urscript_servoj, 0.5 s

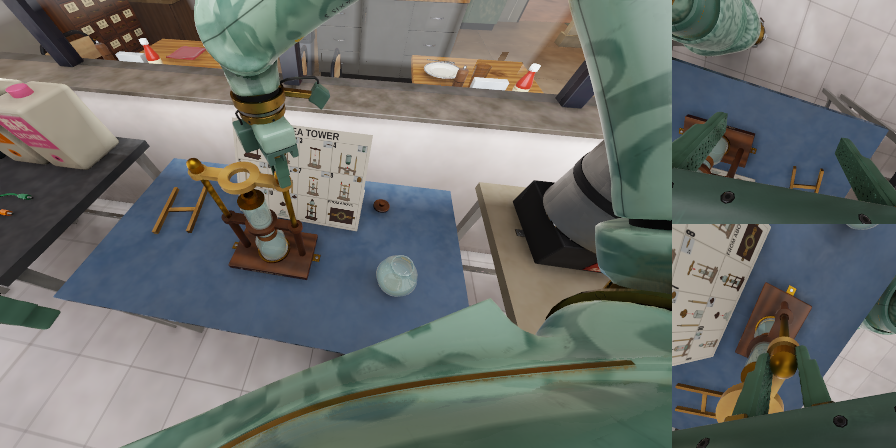R joints 134 6 -127 93 151 -74 163, 465 -28 341, 1 0 -100, -98 -20 0, 25. L joints 106 80 -78 136 152 -129 -99, 318 323 373, 1 1 -100, 39 92 1, 110. Torso joints 331. Base. Camera 137 -24 636, 53 -18 -83, -33 -95 0
servoj([2.3445, 0.1102, -2.2249, 1.6192, 2.6320, -1.2861, 2.8401]) # right
rq_move(197) # right
servoj([1.8452, 1.4015, -1.3576, 2.3814, 2.6517, -2.2535, -1.7205]) # left
rq_move(0) # left
set_torso([0.331])
set_base([0.000, 0.000, 0.0000])

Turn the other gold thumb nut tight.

servoj([2.2832, 0.1488, -2.1397, 1.6151, 2.5688, -1.3637, 2.5821]) # right
rq_move(172) # right
set_base([0.000, 0.000, 0.0001])
